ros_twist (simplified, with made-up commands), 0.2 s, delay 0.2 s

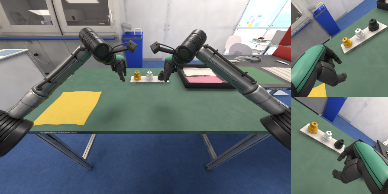R 630 -101 147, 13 10 -99, 99 -3 13, 16, tips 15 25 124, 15 68 125, 7 44 74, -10 40 66, -21 39 59. L 626 107 152, 13 -10 -99, -99 2 -14, 16, tips 15 -25 124, 15 -68 125, 6 -43 74, -10 -40 66, -21 -39 60. Base. Head 0 28. Camera 191 1 395, 75 0 -66, 0 -100 0

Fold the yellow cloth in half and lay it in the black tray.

right_twist: {linear: {x: 0.000, y: 0.000, z: 0.000}, angular: {x: 0.00, y: 0.00, z: 0.00}}
right_gripper: {position: 0.016}
right_thumb: {thumb_x: 0.000, thumb_y: 0.000, thumb_z: 0.000}
right_index: {index_x: 0.000, index_y: 0.000, index_z: 0.000}
right_middle: {middle_x: 0.000, middle_y: 0.000, middle_z: 0.000}
right_ring: {ring_x: 0.000, ring_y: 0.000, ring_z: 0.000}
right_little: {little_x: 0.000, little_y: 0.000, little_z: 0.000}
left_twist: {linear: {x: 0.000, y: 0.000, z: 0.000}, angular: {x: 0.00, y: 0.00, z: 0.00}}
left_gripper: {position: 0.016}
left_thumb: {thumb_x: 0.000, thumb_y: 0.000, thumb_z: 0.000}
left_index: {index_x: 0.000, index_y: 0.000, index_z: 0.000}
left_middle: {middle_x: 0.000, middle_y: 0.000, middle_z: 0.000}
left_ring: {ring_x: 0.000, ring_y: 0.000, ring_z: 0.000}
left_little: {little_x: 0.000, little_y: 0.000, little_z: 0.000}
cmd_vel: {linear: {x: -0.094, y: 0.246}, angular: {z: 0.00}}
head: {pan: 0.00, tilt: 0.00}
